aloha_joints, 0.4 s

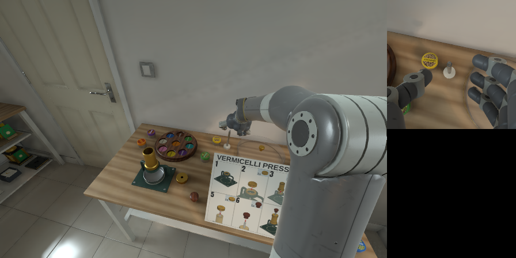R joints -1 16 5 106 -9 24 87, 725 60 191, 60 6 -80, 9 -100 -1, 61, tips 0 -43 175, 30 40 178, 0 41 178, -30 41 178. Torso joints 622. Base. Camera 26 169 723, 77 12 -62, 15 -99 0
[-0.011, 0.286, 0.089, 1.848, -0.159, 0.418, 1.513, 0.40, 0.000, -0.043, 0.175, 0.030, 0.040, 0.178, 0.000, 0.041, 0.178, -0.030, 0.041, 0.178, 0.622, 0.000, 0.000, 0.000]

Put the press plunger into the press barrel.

[-0.037, 0.307, 0.068, 1.842, -0.177, 0.394, 1.546, 0.37, 0.000, -0.040, 0.175, 0.030, 0.037, 0.178, 0.000, 0.037, 0.178, -0.030, 0.037, 0.178, 0.622, 0.000, 0.000, 0.000]
